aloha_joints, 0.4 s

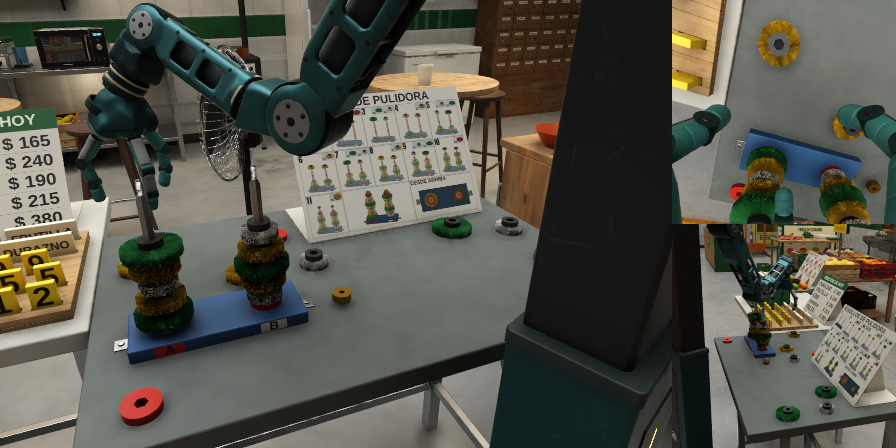R joints -20 27 91 23 -86 149, 524 204 184, -2 0 -100, -56 -83 1, 102, tips 0 -59 152, 51 30 152, -52 30 152. Torso joints 834. Base. Camera -216 447 452, 67 -61 -42, -67 -74 -2
[-0.341, 0.474, 1.593, 0.396, -1.493, 2.598, 0.69, 0.000, -0.059, 0.152, 0.051, 0.030, 0.152, -0.052, 0.030, 0.152, 0.834, 0.000, 0.000, 0.000]

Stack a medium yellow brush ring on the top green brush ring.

[-0.314, 0.621, 1.051, 0.374, -1.070, 2.545, 0.70, 0.000, -0.059, 0.152, 0.051, 0.030, 0.152, -0.053, 0.030, 0.152, 0.834, 0.000, 0.000, 0.000]
